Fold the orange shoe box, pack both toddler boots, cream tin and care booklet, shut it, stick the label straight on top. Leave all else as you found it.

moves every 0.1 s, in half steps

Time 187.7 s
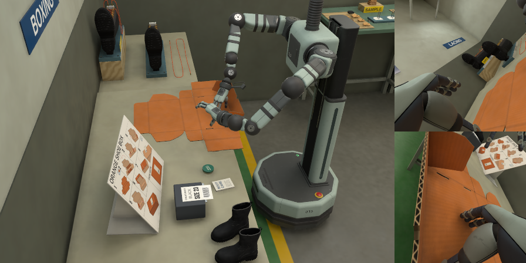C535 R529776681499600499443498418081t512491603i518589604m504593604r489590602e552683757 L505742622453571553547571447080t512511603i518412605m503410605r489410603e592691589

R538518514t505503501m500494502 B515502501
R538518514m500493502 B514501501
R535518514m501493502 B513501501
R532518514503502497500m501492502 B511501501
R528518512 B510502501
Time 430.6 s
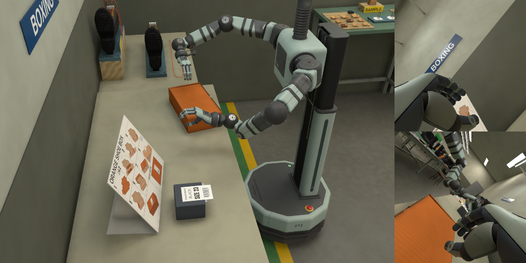C535 R488736696511591459526458413019t513523605i518555606m503556605r489556602e540686754 L484736600411545496546589500037t513485604i517436605m504436605r490435603e574704561

B475558501
B474562501
B473564502
B472566502
B471567502
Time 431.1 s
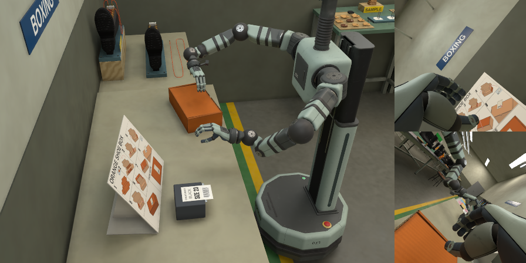C535 R505736665511591459527458413019t513523605i518555606m503556605r489556602e557686723 L501736568411545495545589501037t513485604i517436605m504436605r490435603e592704530

B471566501
B472564501
B474561501
B476558501
B478553501
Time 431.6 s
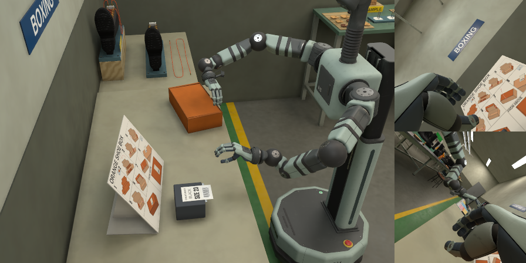C535 R522736632511591459527458413019t513523605i518555606m503556605r489556602e574686691 L519736536411545495545589501037t513485604i517436605m504436605r490435603e610704499

B480547501
B483539501
B486532501
B489524501
B493516500
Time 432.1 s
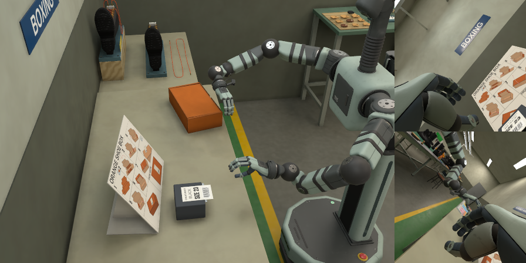C535 R533736613511591459527458413019t513523605i518555606m503556605r489556602e584686672 L530736517411545495545589501037t513485604i517436605m504436605r490435603e620704480

B497508500
hold
hold
hold
hold
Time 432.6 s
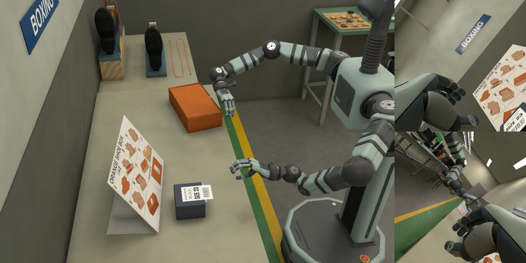C535 R533736612511591459527458414019t513523605i518555606m503556605r489556602e585686671 L530736516411546495546589501037t513485604i517436605m504436605r490435603e621704478

hold
hold
hold
hold
L491518520501494504500e478536526
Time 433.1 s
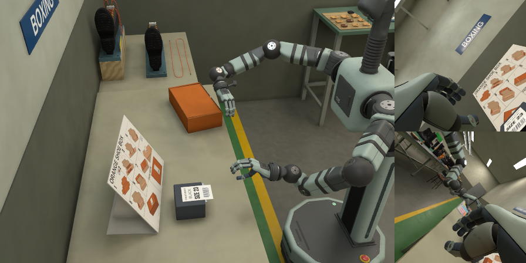C535 R533736612511591459527458414019t513523605i518555606m503556605r489556602e585686671 L530736515411545494545589501037t513485604i517436605m504436605r490435603e622704478

L479542533503488509500e469576549
L471564527503488506500e477590552
L467570509e492578544
L468574498e495562541
L470570495
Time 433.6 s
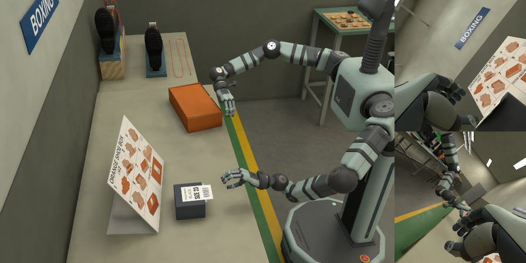C535 R533736612511591459527458414019t513523605i518555606m503556605r489556602e585686671 L522753519410542489542591505037t513485604i517436605m504436605r490435603e617723489

L482544498
hold
hold
hold
hold
hold
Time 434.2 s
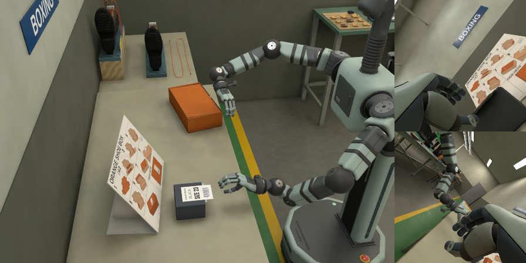C535 R533736612511591459527458414019t513523605i518555606m503556605r489556602e585686671 L520757519410542489542591505037t513485604i517436605m504436605r490435603e616726493

L501498499
hold
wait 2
L483504497
L465510492500502500500
L456510492
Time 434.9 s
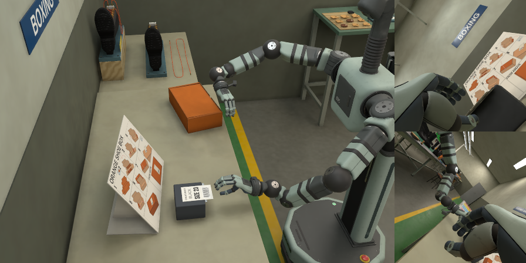C535 R533736612511591459527458414019t513523605i518555606m503556605r489556602e585686671 L515759518410542490542591505037t513485604i517436605m504436605r490435603e615727495

L461508493
L465502495
L469498496
L480496497
hold
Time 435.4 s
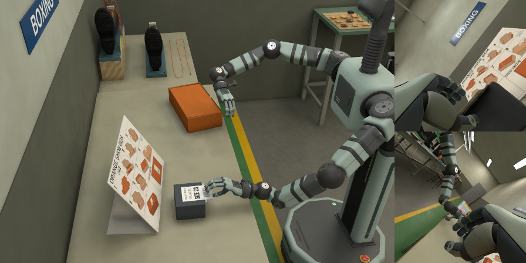C535 R533736612511591459527458414019t513523605i518555606m503556605r489556602e585686671 L507760517410542490542591505037t513485604i517436605m504436605r490435603e612728500

L501498501
hold
Lt500499500i500502500m500501500r500502500
Lt500495500i500505500m500504500r500506500
hold
Li500505500m500504500r499506500
Lt500496500i500505500m500504500r499506500
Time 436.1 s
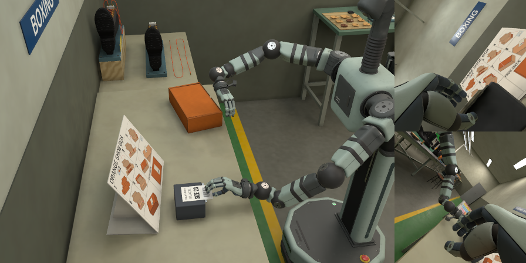C535 R533736612511591459527458414019t513523605i518555606m503556605r489556602e585686671 L507760517410542490542591505029t513482604i517440605m504439605r490440603e611728500

Li500505500m500504500r500506500
Lt500496500i500505500m499504500r500506500
Lt500496500i500505500m499504500r500506499
Lt500496500i500505500m500504500r500506499
Lt500496500i500505500m500504500r500506500
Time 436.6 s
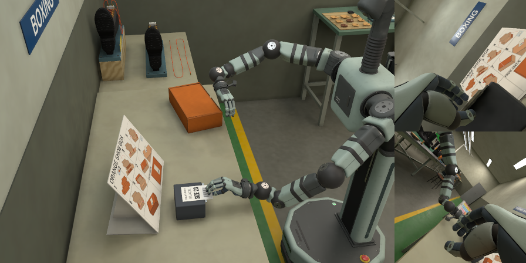C535 R533736612511591459527458414019t513523605i518555606m503556605r489556602e585686671 L507760517410542490542591505017t513476604i517448605m503445605r489450602e611728500

Lt500496500i500505500m500504500r500505500
Lt500496500i500505500m500504500r500505500
Lt500496500i500506500m500504500r500505500
Lt500496500i500506500m500504500
Lt500495500m500504500
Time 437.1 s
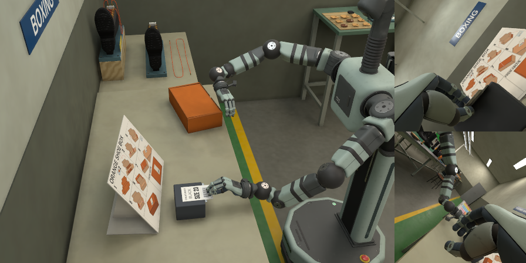C535 R533736612511591459527458414019t513523605i518555606m503556605r489556602e585686671 L507759517410542490542591505005t513471604i517455606m503451605r489457603e611728500

Lt500495500i500501499m500504500
Lt500497500m500504500
Lt500500499m500504500
Lt500495499i500505499m500499500r500502499
Lt500490497i500508498m500500499r501503499
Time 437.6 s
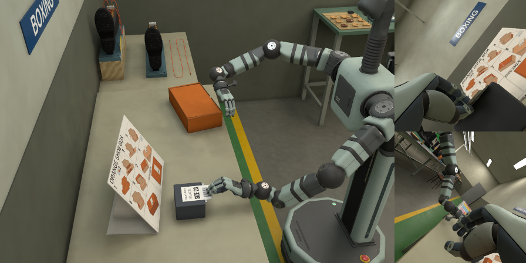C535 R533736612511591459527458414019t513523605i518555606m503556605r489556602e585686671 L507759517410542490542591505001t513469605i518455606m503456605r489457603e611728500

Lt501485494i499511496m500501498
L503498500t501485494m500503498
L506492500i499511496r501504498
L511484500
L516476502i499511496m501502500
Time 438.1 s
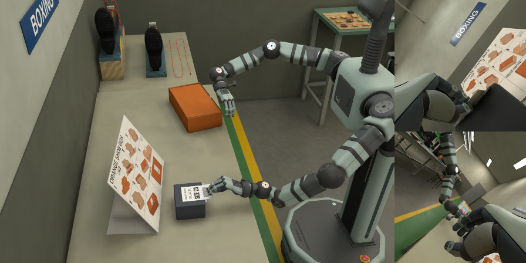C535 R533736612511591459527458414019t513523605i518555606m503556605r489556602e585686671 L507758517410542490542591505000t513466604i519457606m503456604r490458602e611727499

L520470503t501487495
L518460502r500502499
L516456499
L514454500e508476473
L516454502t503488496i498508497m500504498e509478475
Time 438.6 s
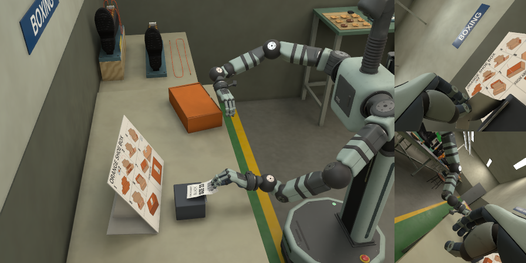C535 R533736612511591459527458414019t513523605i518555606m503556605r489556602e585686671 L511749517410542490542591505000t512466604i518459605m504455605r490460601e613720492

L516450502e508474476
L516444502e508470476
L516436502
L518430502
L518428502
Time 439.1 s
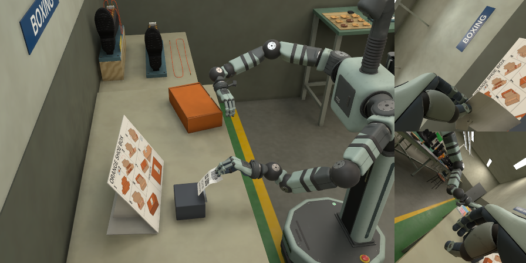C535 R533736612511591459527458414019t513523605i518555606m503556605r489556602e585686671 L515734518410542490542591505000t512466604i516458605m504456605r490460601e616712485

L516432502
L510456502
L507482502
hold
hold
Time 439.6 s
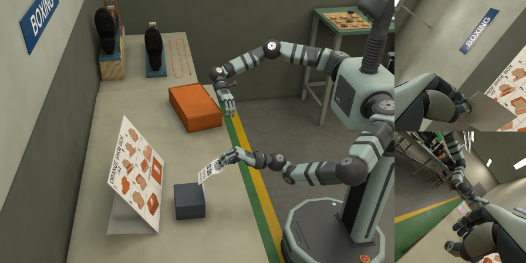C535 R533736612511591459527458414019t513523605i518555606m503556605r489556602e585686671 L517724518410542490542591505000t512466604i516458605m504456605r490460601e618706481

R491498514499514501500 L499498531501502499500
R479496528497528500500 L500496564503504497500e475510526
R473496539496534498500 L500492582503506497500t504487495m500504498e468510533
R473498539494534500500 L502494581503506497500e471510533
R472498537496536501500 L499494578503508497500e469508534
